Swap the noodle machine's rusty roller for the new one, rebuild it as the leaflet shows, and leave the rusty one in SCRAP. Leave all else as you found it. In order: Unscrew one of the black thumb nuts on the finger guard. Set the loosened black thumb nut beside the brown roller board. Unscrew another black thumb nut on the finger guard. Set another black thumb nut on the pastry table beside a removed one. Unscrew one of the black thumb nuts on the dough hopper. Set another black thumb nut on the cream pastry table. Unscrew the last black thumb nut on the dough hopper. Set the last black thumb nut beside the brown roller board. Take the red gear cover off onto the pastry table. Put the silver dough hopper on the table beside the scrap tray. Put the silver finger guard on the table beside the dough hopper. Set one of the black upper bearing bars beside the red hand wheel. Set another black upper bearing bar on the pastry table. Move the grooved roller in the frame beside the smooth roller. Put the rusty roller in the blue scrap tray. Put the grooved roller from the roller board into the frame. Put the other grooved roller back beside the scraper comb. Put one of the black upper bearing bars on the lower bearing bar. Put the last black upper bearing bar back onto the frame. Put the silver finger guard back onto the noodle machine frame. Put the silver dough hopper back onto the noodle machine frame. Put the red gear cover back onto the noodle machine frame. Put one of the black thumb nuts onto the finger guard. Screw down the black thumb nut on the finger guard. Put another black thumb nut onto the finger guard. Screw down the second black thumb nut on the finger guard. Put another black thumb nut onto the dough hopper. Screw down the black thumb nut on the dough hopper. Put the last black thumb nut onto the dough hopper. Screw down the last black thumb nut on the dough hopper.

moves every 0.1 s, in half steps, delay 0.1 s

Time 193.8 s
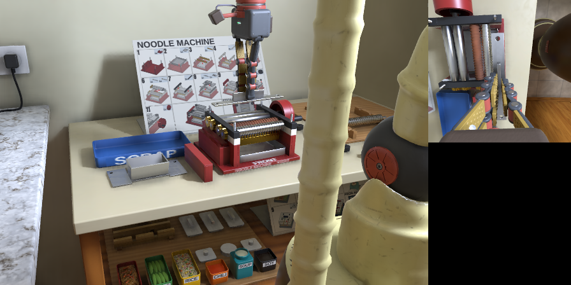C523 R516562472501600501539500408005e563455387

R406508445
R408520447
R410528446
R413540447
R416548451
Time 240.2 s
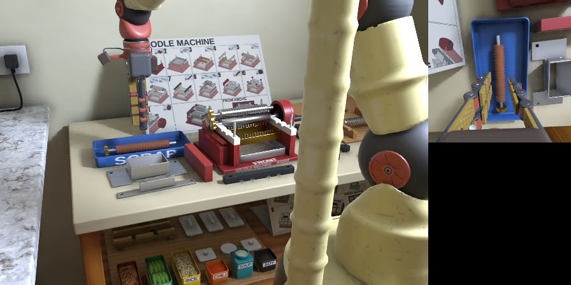C523 R452586497500600500533500405030e521476427

R606444526
R609452529
R614462530
R616468531
R616474531
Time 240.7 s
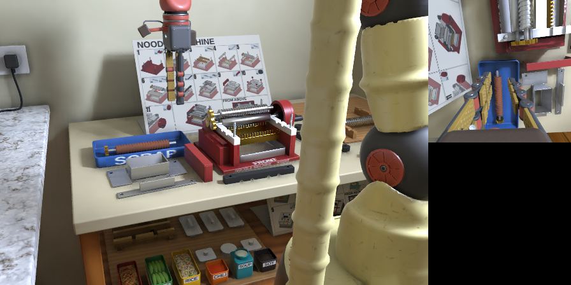C523 R480572504499600500533500405030e539467422

R618478531
R618482531
R619486532
R619490532
R619494532499498498500
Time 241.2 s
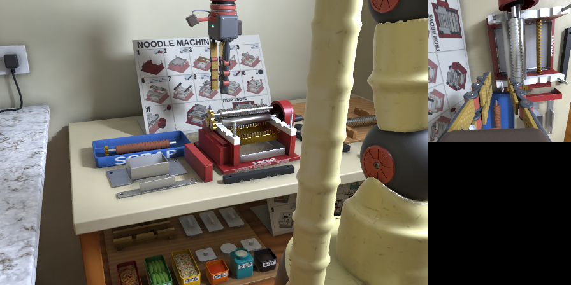C523 R506567511499600500533500405030e549464421

R619494532
R619496532
R618500531
R618502531
R619504532
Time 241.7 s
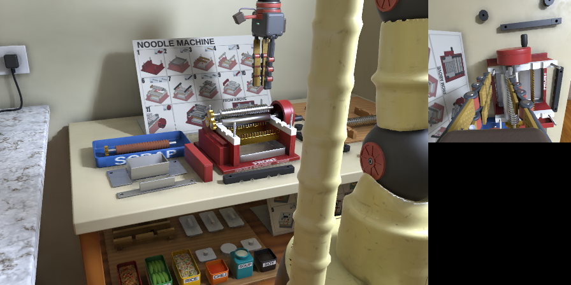C523 R536567519499600499533500406030e558463423

R619506532
R619510532502500499500
R616514531
R616516531
R614518532
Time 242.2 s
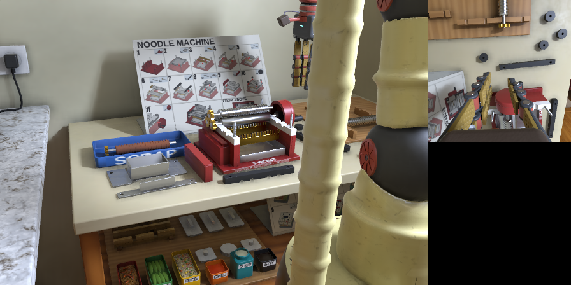C523 R568570528499600500533500406030e569466430

R614524530
R612530530
R609536529
R607542528
R598554524
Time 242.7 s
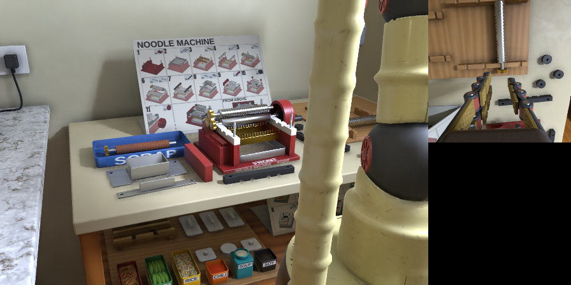C523 R594577535499600500533500406030e578471438

R584562520
R554562513
R525550507501498497500
R504528501
hold
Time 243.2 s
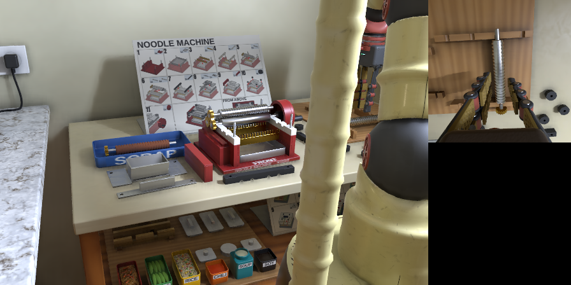C523 R612592539500600499534500406030e587480447

hold
hold
hold
hold
hold
R497496497
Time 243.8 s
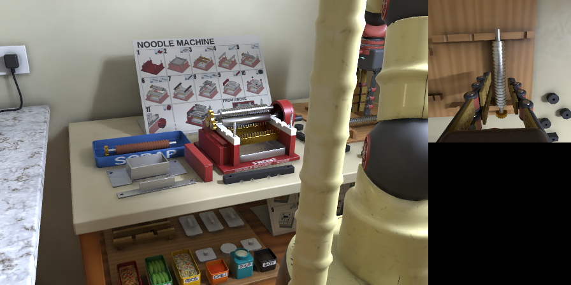C523 R612593539500600500534500406030e587480447

hold
R497496497
hold
hold
R499506496
R499516496501502502500
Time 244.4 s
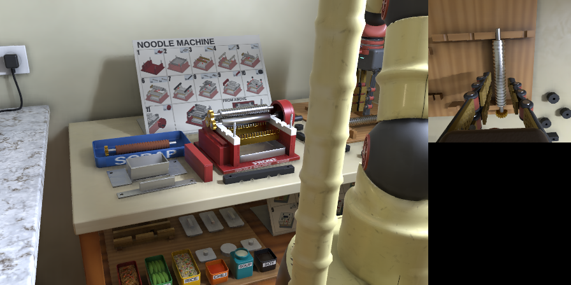C523 R612593539500600500534500406030e587480447

R499524496
R499522498
R499520496
R499518496
R499510498
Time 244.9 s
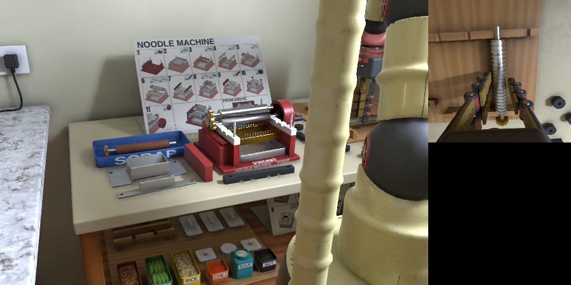C523 R612599539499600500533500406030e587482449

hold
hold
R499494496499500498488
hold
hold
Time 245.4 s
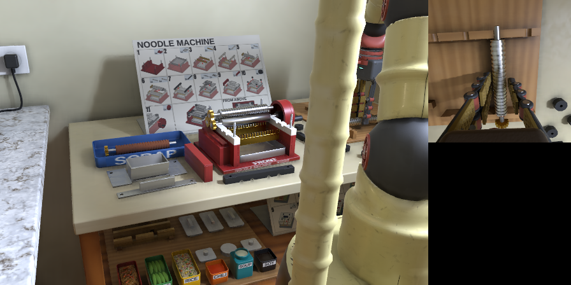C523 R612600539500600500533500406030e587482449

hold
hold
hold
hold
hold
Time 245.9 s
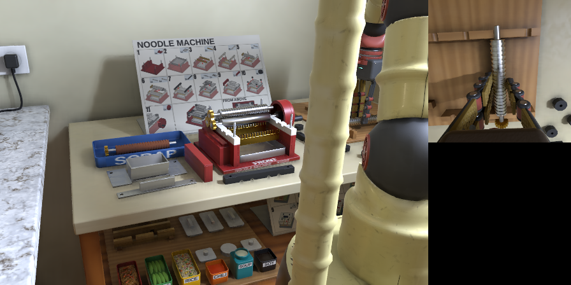C523 R612600539500600500533500406024e587482449

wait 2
R497478499
R494454495
R484422490
R469404480
R449400472
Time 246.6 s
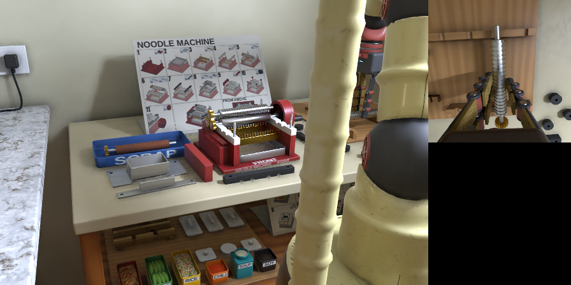C523 R610590538500600500533500406024e585477444

R434406464500498500500
R424416457
R418424452
R413430449499498503500
R411436448499496503500
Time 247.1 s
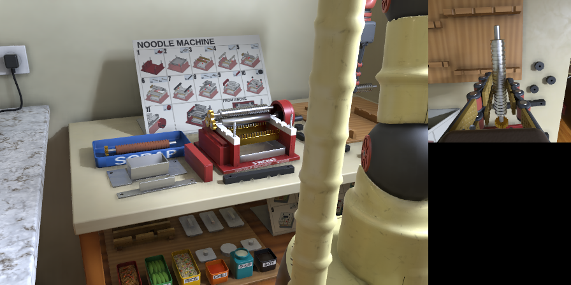C523 R593570529501600501534500406024e576466429

R408442447
R404448446498498501500
R401454445
R399460443498498501500
R400468441
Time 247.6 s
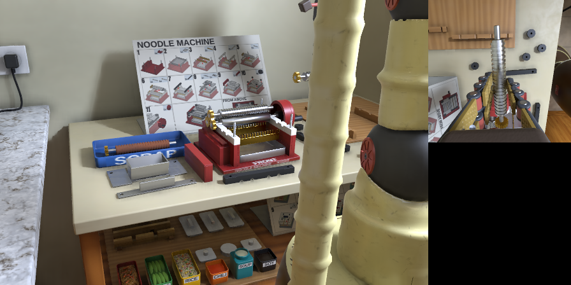C523 R572558518500600501536500407024e569460417

R398474441
R398484441499498503500
R396494442499496503500
R398506441
R401522443500498500500
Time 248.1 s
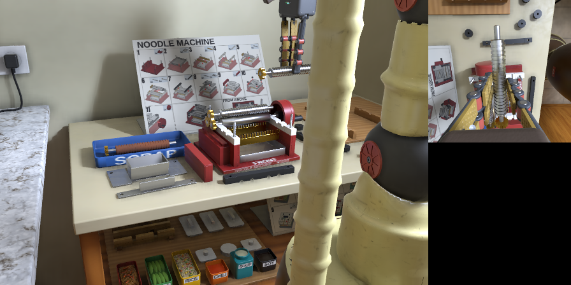C523 R546554504500600500538500407024e564456404

R408544447
R421564453499498503500
R441582466
R461590476
R481578485
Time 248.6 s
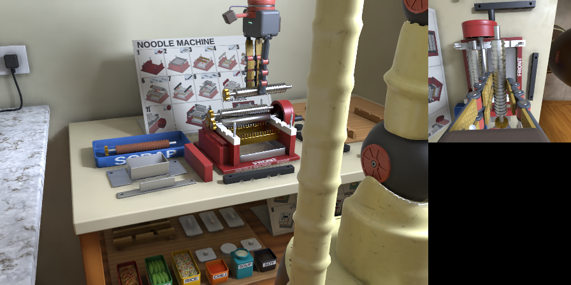C523 R524566493501600500539500408024e559457402

R493556492
R499528496
hold
hold
hold
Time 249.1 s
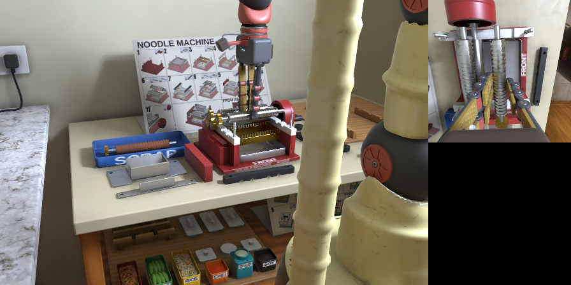C523 R521579491500600500539500408024e557459406

R504496499
hold
R506496500
R508496500
hold
hold
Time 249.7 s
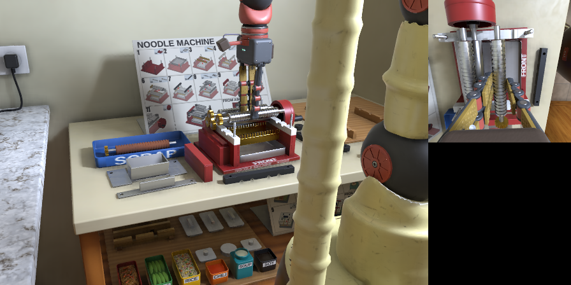C523 R522579491500600500539500408024e557459406

hold
hold
R502500499
R502502499
R502504499
R502504499
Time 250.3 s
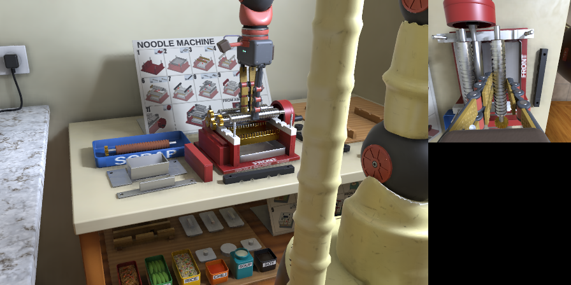C523 R522580491500600500539500408024e557459407

R504506499
R504506499
R502506499
R501504497
R501506497
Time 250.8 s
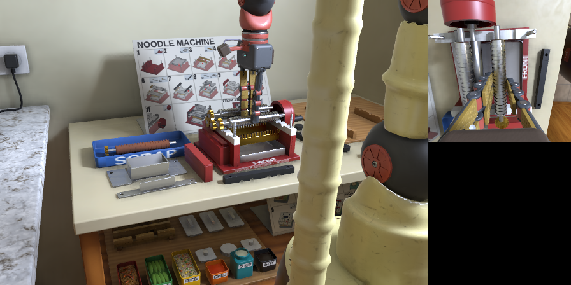C523 R522583491500600500539500408024e556460408

R504506499
R504506499
R502504499502500499500
R502506499
R502506499
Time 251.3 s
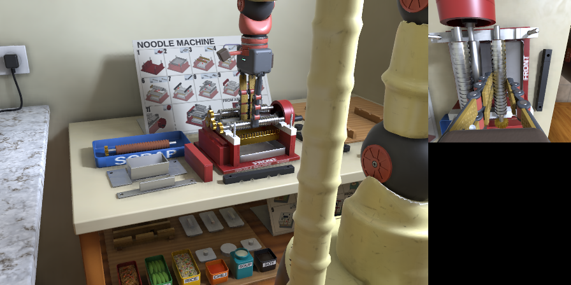C523 R522586491500600500539500408024e556461409

R504506499
R504504499
R502496499500500500500
hold
hold
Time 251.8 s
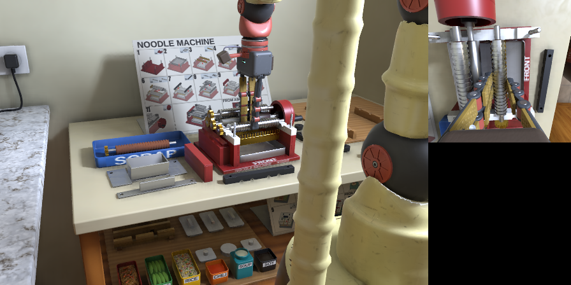C523 R522586491500600500539500408024e556461409

R503496497
hold
hold
R502496499500500500515
R502498499499500498506
hold
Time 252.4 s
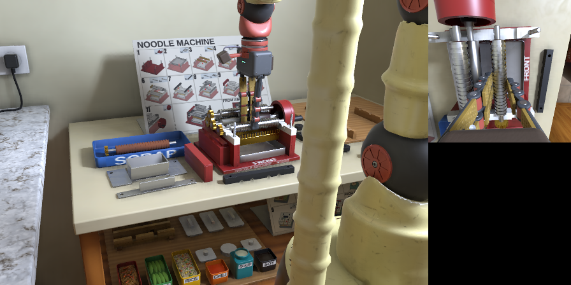C523 R522586491500600500539500408024e556461409

hold
R504496499
hold
hold
hold
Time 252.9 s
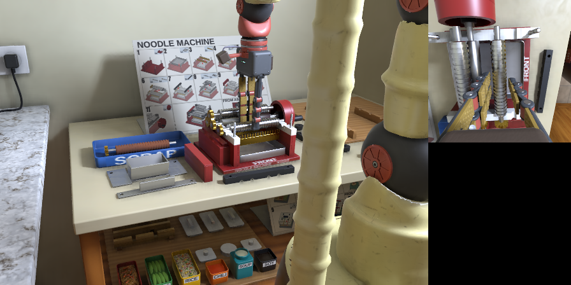C523 R522586491501600500539500408030e556461409

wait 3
R501494497
R501480497
R502462499
R501446504
R498440513
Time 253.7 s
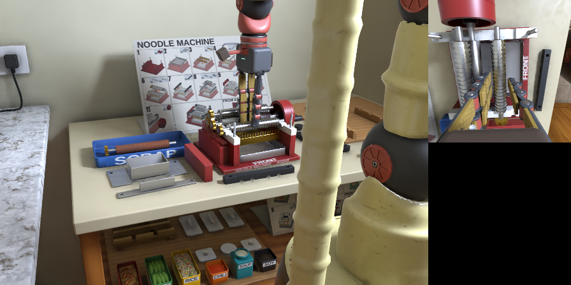C523 R522583491501600500539500408030e556460408

R485444538
R473456561
R473480561
R481498546
R492502521
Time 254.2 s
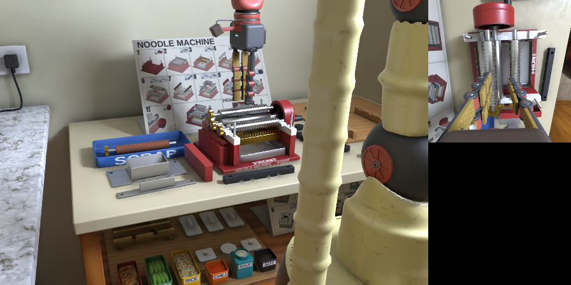C523 R517572501501600500539500408030e554461413

R499498504
hold
hold
hold
R502508499
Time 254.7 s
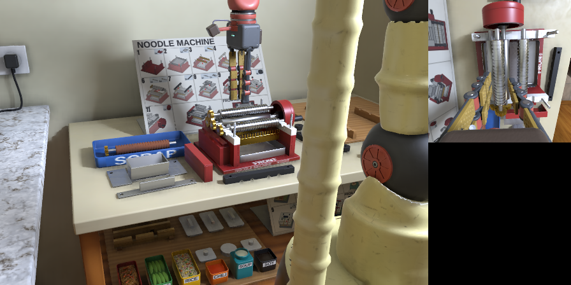C523 R516573504501600500539500408030e553462415

R501518497501500502500
R503524497
R504524499
R504522499
R501520497
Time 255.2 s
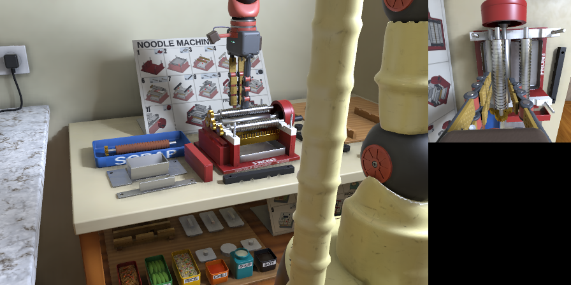C523 R516577504500600500539500408030e553462416

R501510497
hold
hold
R504498499500500500488
hold
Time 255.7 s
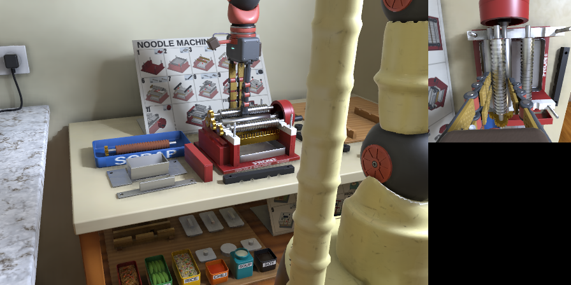C523 R516580504500600500539500408030e552463417

R502498499
hold
hold
hold
hold
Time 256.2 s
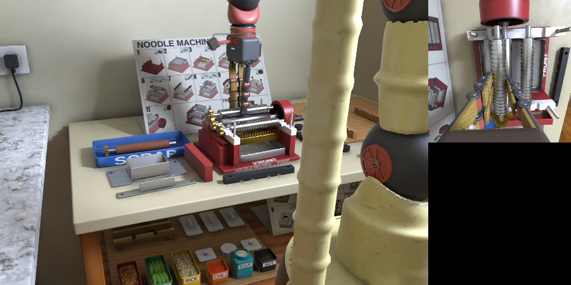C523 R516581504500600500539500408024e552463418

hold
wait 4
R501494497
hold
hold
hold
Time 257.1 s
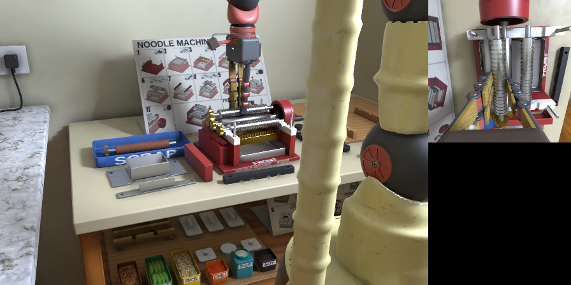C523 R516580504500600500539500408024e552463417

R502478499
R502460499
R504442499503500501500
R506438492508500504500
R513444475519500509500
R522460456534500515500
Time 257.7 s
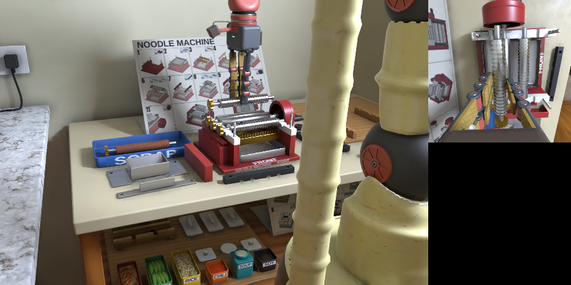C523 R516572503499600502539502408024e554461413

R532490436544500520500e558470363
R536518426551500522500e561482358
R535542429551500522500e553498373
R529552439546500519500
R522548457531500513500
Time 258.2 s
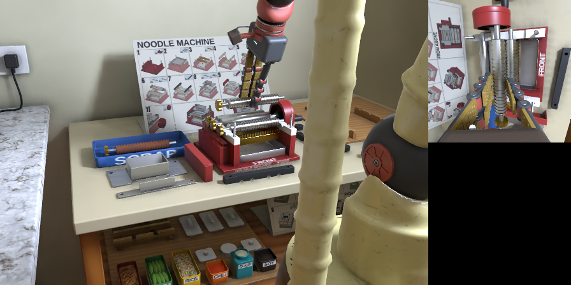C523 R523573487482589542535546418024e570456375

R515538472515500508500
R507520487505500503500
R505506494
hold
hold
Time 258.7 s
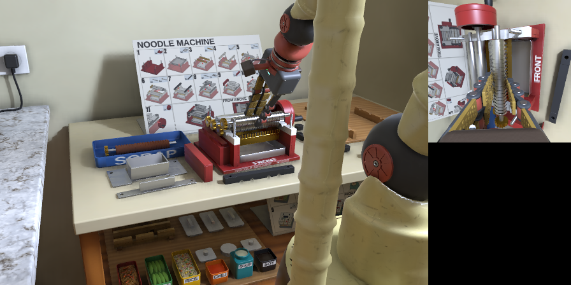C523 R525580483478583552533556424024e571457372

hold
R504498499
R504502499
R503506497
R503506497
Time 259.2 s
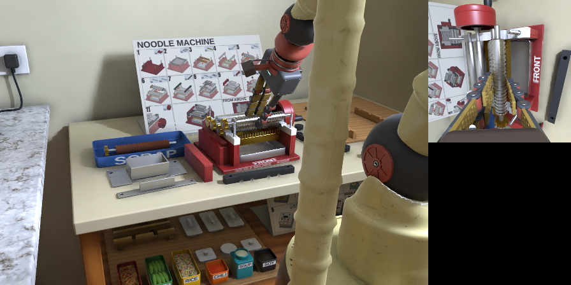C523 R525581483478583552533556424024e571457372

R503506497
R504506499
R503506497
R502506499
R501506497
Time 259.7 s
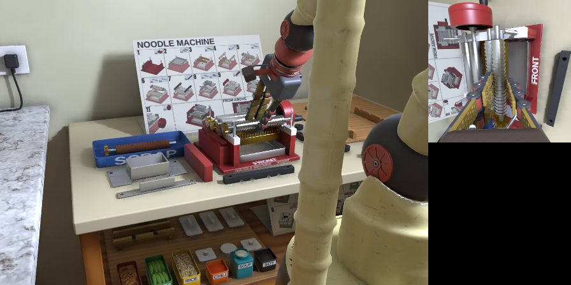C523 R526583482478583552533556424024e570458373

R502506499
R503506497
R504506499
R503506497
R502506499
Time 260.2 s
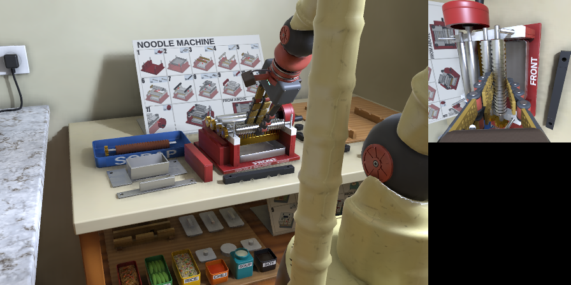C523 R525586482478583552533556424024e570458375

R503504497
R504496499
hold
hold
R501496497
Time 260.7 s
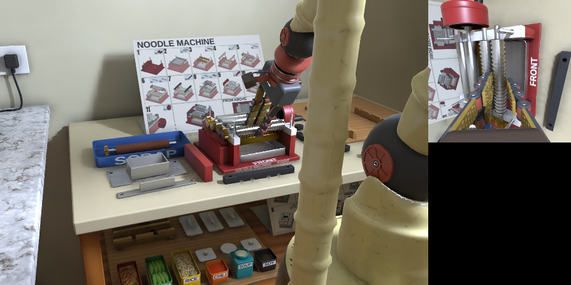C523 R525586482478583552533556424024e569458376

hold
hold
R504496499500500500515
R504496499500500500508
hold
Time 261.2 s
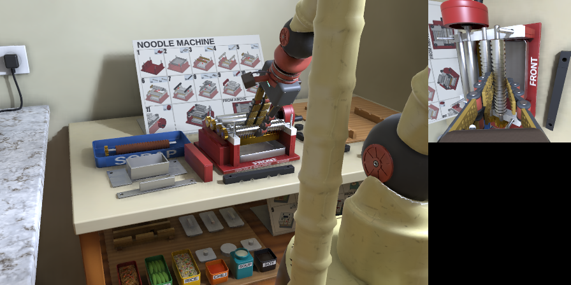C523 R525586482478583552533556424024e569458376

hold
hold
hold
R502498499
hold
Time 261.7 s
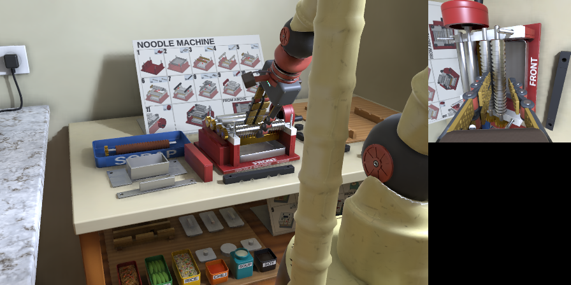C523 R526586482478583552533556424032e569458375

hold
hold
hold
R505484490
R511470482498500501493
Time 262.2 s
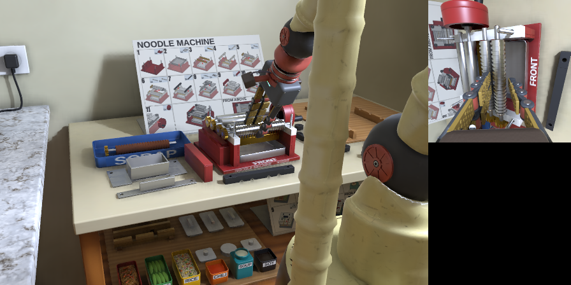C523 R525586482478583552533556424032e569458376

R515458472
R515458466496500499500
R511468455490502495500
R510488445481502491500
R503526436471504488500
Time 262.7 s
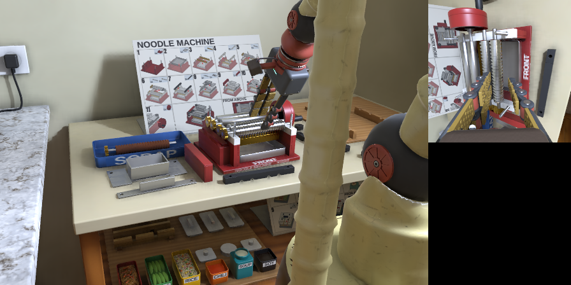C523 R528578475479584549533554422030e574458364

R495558437467506487500
R491580444464506486500
R490580455467506487500
R492564469477504493500
R496544480488502495500
